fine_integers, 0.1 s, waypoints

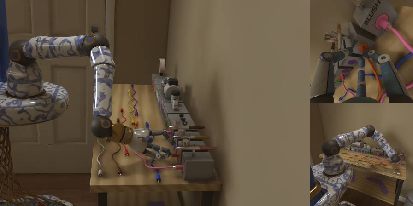R 614 -360 51, 91 11 -39, -39 -2 -92, 23, tips 0 -32 147, 11 6 146, -11 7 147. Base. Camera 405 -1501 660, 12 93 -35, 99 -11 6
61414,-36005,5113,-15500,14105,-9105,2257,0,-3227,14716,1072,601,14648,-1149,669,14687,0,0,0

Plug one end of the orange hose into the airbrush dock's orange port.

59541,-32733,7379,-16537,13030,-8053,2141,0,-3209,14712,1063,607,14672,-1157,679,14684,21,5,5
